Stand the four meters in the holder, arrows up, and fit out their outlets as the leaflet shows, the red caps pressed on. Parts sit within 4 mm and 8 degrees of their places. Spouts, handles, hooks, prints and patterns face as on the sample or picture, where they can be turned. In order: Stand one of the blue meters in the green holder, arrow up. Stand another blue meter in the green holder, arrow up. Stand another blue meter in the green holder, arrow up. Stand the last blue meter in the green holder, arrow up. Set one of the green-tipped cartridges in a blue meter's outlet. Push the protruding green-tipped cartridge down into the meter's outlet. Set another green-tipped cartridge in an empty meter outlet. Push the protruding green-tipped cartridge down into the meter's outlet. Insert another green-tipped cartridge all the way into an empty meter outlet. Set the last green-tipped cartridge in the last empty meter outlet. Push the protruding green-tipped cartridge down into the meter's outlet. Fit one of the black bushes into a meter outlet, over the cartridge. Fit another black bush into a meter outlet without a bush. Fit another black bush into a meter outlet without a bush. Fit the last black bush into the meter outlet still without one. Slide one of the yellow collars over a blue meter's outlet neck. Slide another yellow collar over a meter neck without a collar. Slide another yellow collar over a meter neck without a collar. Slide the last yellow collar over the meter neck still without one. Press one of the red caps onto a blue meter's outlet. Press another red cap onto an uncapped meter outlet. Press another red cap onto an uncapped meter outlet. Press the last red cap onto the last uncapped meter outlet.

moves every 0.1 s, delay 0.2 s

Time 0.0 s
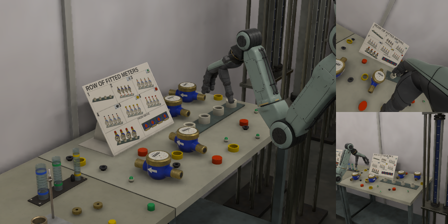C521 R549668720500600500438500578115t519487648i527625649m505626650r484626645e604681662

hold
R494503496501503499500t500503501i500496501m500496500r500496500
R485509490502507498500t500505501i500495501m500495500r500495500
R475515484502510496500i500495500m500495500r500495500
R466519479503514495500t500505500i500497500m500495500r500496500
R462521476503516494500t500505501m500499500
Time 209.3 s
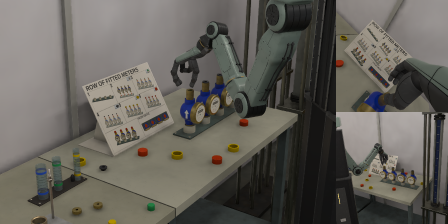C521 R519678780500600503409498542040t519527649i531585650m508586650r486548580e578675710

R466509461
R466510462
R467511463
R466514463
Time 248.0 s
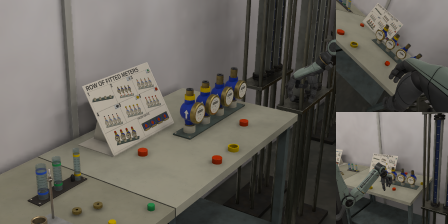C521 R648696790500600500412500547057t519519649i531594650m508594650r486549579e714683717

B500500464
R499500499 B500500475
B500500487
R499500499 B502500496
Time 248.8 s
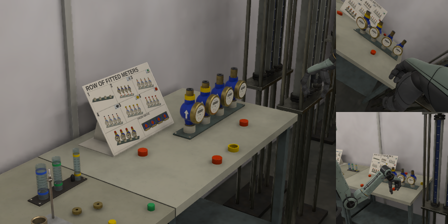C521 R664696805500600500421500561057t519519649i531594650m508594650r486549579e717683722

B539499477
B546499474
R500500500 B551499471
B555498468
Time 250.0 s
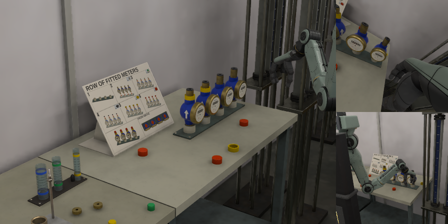C521 R634696845500600500440500580057t519519649i531594650m508594650r486549579e663683750

B541499478
B534499480
B526499484
R501499499 B518499490
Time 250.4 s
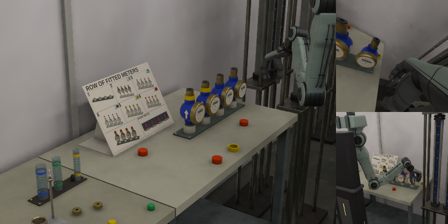C521 R626696860500600500447500585057t519519649i531594650m508594650r486549579e648683763

B511500495
hold
hold
hold
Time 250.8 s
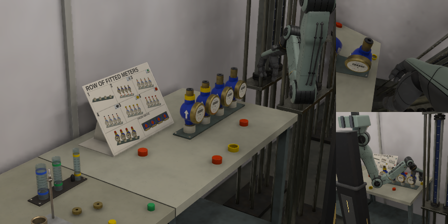C521 R624696866500600500450500587057t519519649i531594650m508594650r486549579e641683768

hold
hold
hold
hold
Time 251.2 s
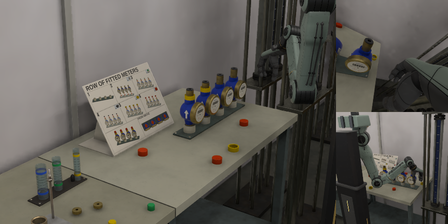C521 R624696866500600500450500587057t519519649i531594650m508594650r486549579e641683768

hold
R497502491500495500500
R493505482499490500500
R491507475499487500500
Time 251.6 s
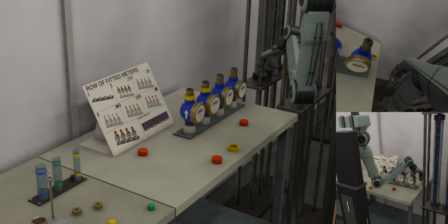C521 R624696866500600500450500587057t519519649i531594650m508594650r486549579e641683768

R489508470499484500500
R488509467499482500500
R488509467498482500500
R488509467498482500500
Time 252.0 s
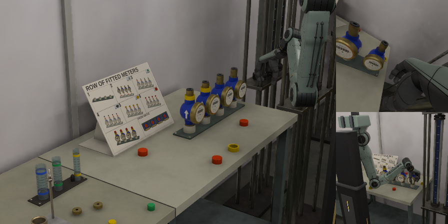C521 R620699855501600499434501575057t519519649i531594650m508594650r486549579e641684762

R487508468498482500500
R487509467498482500500
R487509467498481500500
R487509467498481500500
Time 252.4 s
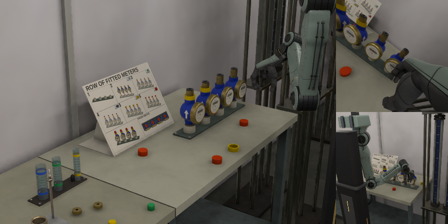C521 R615703840502600498416503554057t519519649i531594650m508594650r486549579e641685754

R486508468499482500500
R484507468499482500500
R481506468499482500500
R478504468499483500500
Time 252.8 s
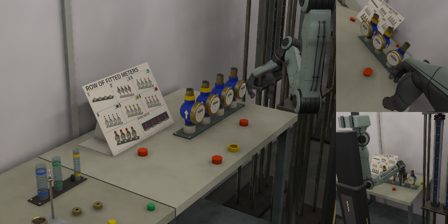C521 R609707826503600497404504527057t519519649i531594650m508594650r486549579e641685746

R476503468500483500500
R473501469500482500500
R470500469500482501500
R467499469500482502500
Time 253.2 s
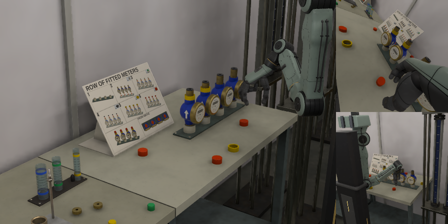C521 R599709811505600498400505500057t519519649i531594650m508594650r486549579e642685740

R464498469501482502500
R463496470501482502500
R462496470500482502500
R462496470500483503500
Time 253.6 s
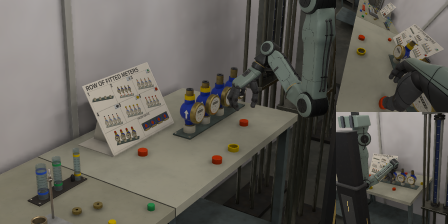C521 R585709797505600501404505472057t519519649i531594650m508594650r486549579e644685739

R464497470500483503500
R468498470500482503500
R473499469499482502500
R479501468499482502500
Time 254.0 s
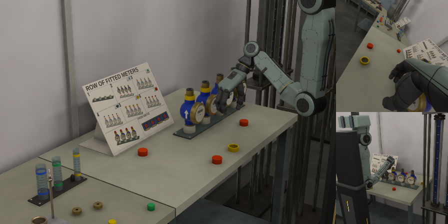C521 R569707784502600503415504447057t519519649i531594650m508594650r486549579e643685744

R486503467499482502500
R494505466499482501500
R501508466498483501500
R510511465498483500500
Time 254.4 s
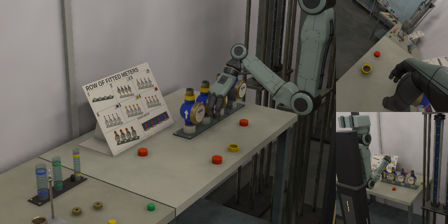C521 R559708769499600504434502425057t519519649i531594650m508594650r486549579e640685747

R518513464498482499500
R521515464498482499500
R521518465498484499500
R514520476499489499500
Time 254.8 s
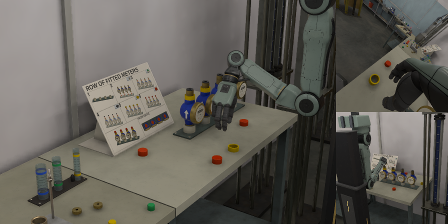C521 R564713753499600502457501410057t519519649i531594650m508594650r486549579e644685745

R507520487499494500500
R503513495499497500500
hold
hold
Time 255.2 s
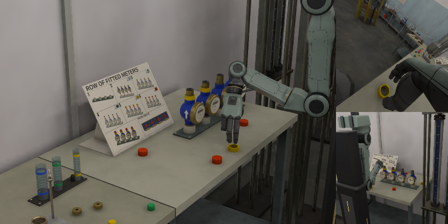C521 R570721742500600501474501403057t519519649i531594650m508594650r486549579e651685743

R500500500
hold
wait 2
R498509501
R496518501499501500500t500503500i500497500m500497500
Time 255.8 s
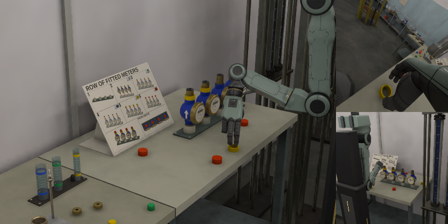C521 R570722742500600500475500403057t519519649i531594650m508594650r486549579e651685743

R497520500t500506500i500494500m500494500
R499517500
R500509500t500505500i500494500m500494500
R501502500t500504500i500494500m500494500
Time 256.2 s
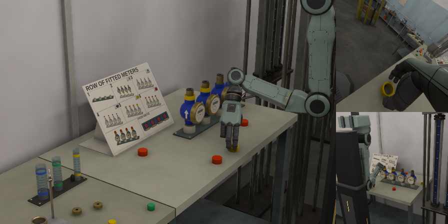C521 R569728742500600499474499403051t519521649i531591650m508591650r486549579e651685742

Rt500504500i500494500m500494500
R500500500t500505500i500493500m500494500
Rt500500499i499499499m500494499
Rt500505499i499497499m500498499
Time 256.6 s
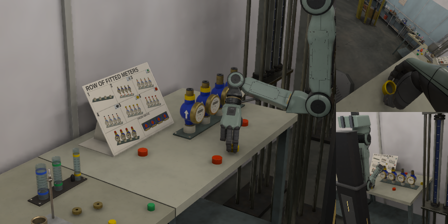C521 R569731742500600499474499403040t519526649i531585650m508584650r486549579e652684742

Rt501510498i499496499m500498498r500500498
Rt501512498i500495499r500500496
Rt501509499i500496499
Ri499495499m500497499r500500497
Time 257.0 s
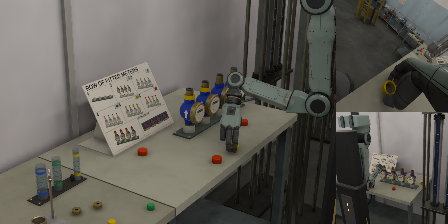C521 R569731742500600499474499403038t519526649i531583650m508582650r486549579e652684742

R500498500r500500497
R500487502500502500500r500501497
R499476506500504500500t501509498m500496499r500501497
R499474515500510500500r500501497
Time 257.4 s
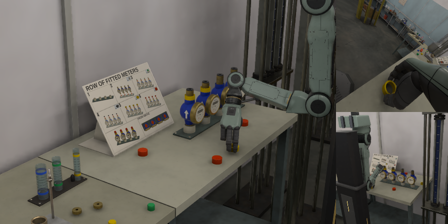C521 R569731742500600499474499403038t519526649i531584650m508582650r486549574e652684742

R499477524500515500500t501510498i500494499r500501497
R499480528500518499500t500511498m500495499r500501497
R498482528501519499500i499493499
R498482528501519500500r500501498
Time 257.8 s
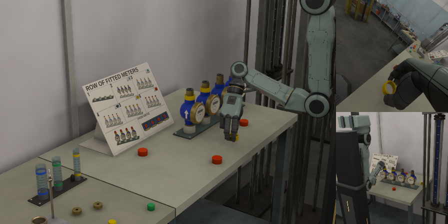C521 R569720748499600499460499408037t520527649i531584650m508582650r486550570e651684741

R498482528500518500500t501511498
R499483528500518500500
R499483528501518499500
R498483528501519499500
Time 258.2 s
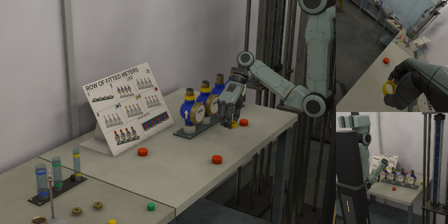C521 R568712761499600499435499424037t519527649i531583650m508582650r486552567e649685740

R498482528501519500500
R499482528501518500500
R499482528501518500500
R498483528501518500500
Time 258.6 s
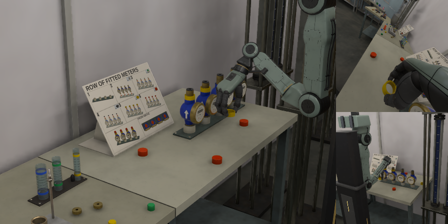C521 R568704773500600499416499446037t519527649i531583650m508582650r486552567e646685741

R498483528500519499500
R498482528500519499500
R498482528501518500500
R499483528501518500500
